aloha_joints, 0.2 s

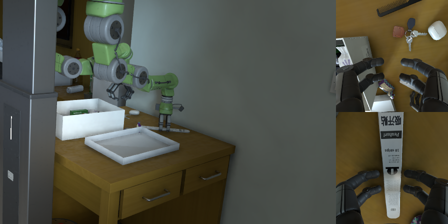R joints -13 20 44 22 147 104 -66, 593 -76 -2, 0 0 -100, -69 -73 0, 47, tips 18 -32 131, 18 31 130, -18 31 130, -18 -31 130. L joints -6 -20 78 52 58 -145 -127, 479 153 111, -1 0 -100, 98 -18 -1, 32, tips 18 24 131, 18 -24 131, -18 -24 131, -18 24 130. Torso joints 669. Base. Camera -852 -1431 603, 71 66 -25, 70 -71 11
[-0.109, -0.346, 1.364, 0.912, 1.009, -2.528, -2.210, 0.25, 0.018, 0.024, 0.131, 0.018, -0.024, 0.131, -0.018, -0.024, 0.131, -0.018, 0.024, 0.130, -0.233, 0.342, 0.776, 0.388, 2.570, 1.817, -1.153, 0.37, 0.018, -0.032, 0.131, 0.018, 0.031, 0.130, -0.018, 0.031, 0.130, -0.018, -0.031, 0.130, 0.669, 0.000, 0.000, 0.000]

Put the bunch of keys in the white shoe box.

[-0.076, -0.140, 1.157, 0.843, 0.881, -2.359, -2.230, 0.25, 0.018, 0.024, 0.131, 0.018, -0.024, 0.130, -0.018, -0.024, 0.131, -0.018, 0.024, 0.130, -0.232, 0.343, 0.773, 0.386, 2.571, 1.815, -1.154, 0.38, 0.018, -0.031, 0.132, 0.018, 0.032, 0.131, -0.018, 0.032, 0.131, -0.018, -0.032, 0.131, 0.669, 0.000, 0.000, 0.000]
